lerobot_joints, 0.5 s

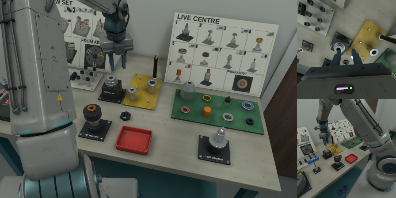R joints -20 37 -34 95 24 56 -44, 596 -38 137, -1 0 -100, 36 -93 -1, 34. Torso joints 555. Base. Camera -115 -136 635, 73 -3 -68, 0 -100 4
{"j1.pos": -19.9, "j2.pos": 37.2, "j3.pos": -34.3, "j4.pos": 94.7, "j5.pos": 24.5, "j6.pos": 56.2, "j7.pos": -43.9, "grip.pos": 31, "t1.pos": 554.5, "forward.pos": 0.0, "left.pos": 0.0, "turn_left.pos": 0.0}

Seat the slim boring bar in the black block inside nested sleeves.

{"j1.pos": -10.8, "j2.pos": 44.4, "j3.pos": -39.0, "j4.pos": 78.4, "j5.pos": 28.7, "j6.pos": 67.6, "j7.pos": -32.4, "grip.pos": 31, "t1.pos": 553.6, "forward.pos": 0.1, "left.pos": 0.0, "turn_left.pos": 0.0}
